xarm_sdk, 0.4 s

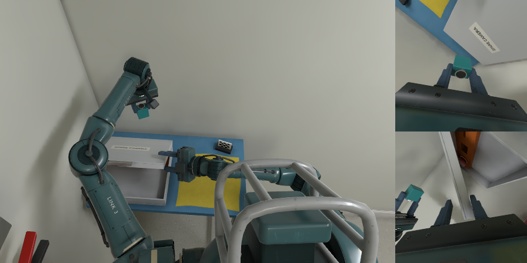R 459 202 197, 44 85 -30, -63 5 -78, 42. L 621 265 305, 21 7 -98, -32 95 0, 39. Base. Camera -86 161 1034, 62 -9 -78, -11 -99 3
right.set_servo_cartesian([459.3, 201.9, 196.7, -111.4, 33.6, -39.4])
right.set_gripper_position(326)
left.set_servo_cartesian([621.4, 264.6, 305.0, -179.8, 12.7, -161.3])
left.set_gripper_position(302)
base.move(0.0, 0.0, 0.0)

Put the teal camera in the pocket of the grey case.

right.set_servo_cartesian([518.8, 195.6, 245.0, -114.8, 49.6, -49.3])
right.set_gripper_position(323)
left.set_servo_cartesian([599.5, 307.8, 384.3, -179.8, 12.7, -161.2])
left.set_gripper_position(227)
base.move(-0.1, 0.0, 0.0)
